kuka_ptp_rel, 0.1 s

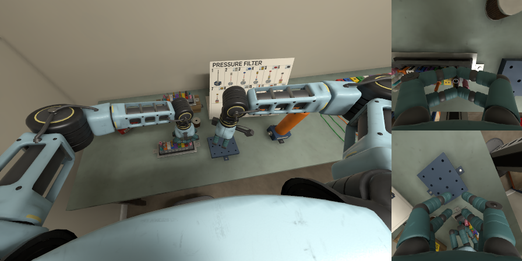R joints 87 56 -101 130 -100 81 110, 348 -168 136, 0 0 -100, -82 58 0, 17, tips 19 -17 131, 19 16 131, -19 17 131, -19 -17 131. L joints 78 10 -104 87 -101 74 -12, 419 -23 55, -1 0 -100, -2 -100 0, 0, tips 19 6 109, 19 -7 109, -19 -5 104, -19 7 106. Torso joints 798. Base. Head -11 58. Camera 119 -14 624, 52 -10 -85, -19 -98 0

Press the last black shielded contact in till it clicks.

R: PTP_REL {A1 0.00, A2 -0.04, A3 0.01, A4 -0.07, A5 0.03, A6 0.00, A7 -0.04}
R: GRIP(16.7)
L: PTP_REL {A1 -0.04, A2 0.07, A3 -0.04, A4 0.03, A5 -0.03, A6 -0.06, A7 -0.03}
L: GRIP(0.6)
L: SET_ring({ring_x 0.0, ring_y 1.1, ring_z 0.2})
